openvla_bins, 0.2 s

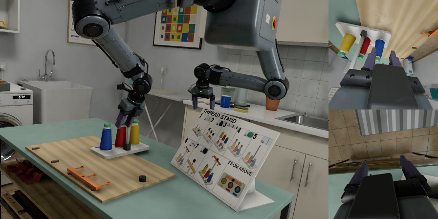R 211 -4 1516, 9 91 40, 77 19 -60, 94. L -171 61 1180, -43 77 47, -68 7 -73, 40. Base. Camera 1280, 10 -98 -19

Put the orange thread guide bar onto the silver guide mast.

128 128 128 128 128 128 254 118 143 108 108 129 106 130 128 128 128
